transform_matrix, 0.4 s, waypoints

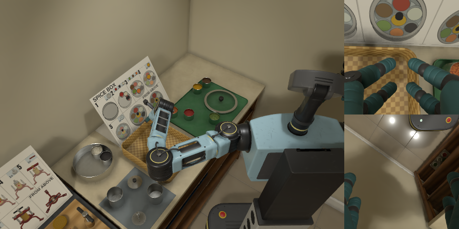R 333 -297 1079, 0 0 -100, 0 100 0, 112, tips 19 -66 131, 19 66 131, -19 66 131, -19 -66 131. L 355 534 944, 45 28 -85, 76 -62 20, 14, tips 19 15 131, 19 -15 131, -19 -14 131, -19 14 131. Base. Camera -553 445 1986, 67 0 -74, -1 -100 0
right matrix: -1.000 0.001 -0.001 0.333 0.001 1.000 0.000 -0.297 0.001 0.000 -1.000 1.079; gripper: 0.112; thumb: 0.019 -0.066 0.131; index: 0.019 0.066 0.131; middle: -0.019 0.066 0.131; ring: -0.019 -0.066 0.131
left matrix: 0.465 0.761 0.452 0.355 0.737 -0.615 0.279 0.534 0.491 0.204 -0.847 0.944; gripper: 0.014; thumb: 0.019 0.015 0.131; index: 0.019 -0.015 0.131; middle: -0.019 -0.014 0.131; ring: -0.019 0.014 0.131
base: 0.000 0.000 0.000

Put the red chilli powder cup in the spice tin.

right matrix: -1.000 0.001 -0.001 0.333 0.001 1.000 0.001 -0.297 0.001 0.001 -1.000 1.079
left matrix: 0.528 0.700 0.480 0.439 0.693 -0.682 0.233 0.402 0.491 0.210 -0.846 0.925; middle: -0.019 -0.015 0.131
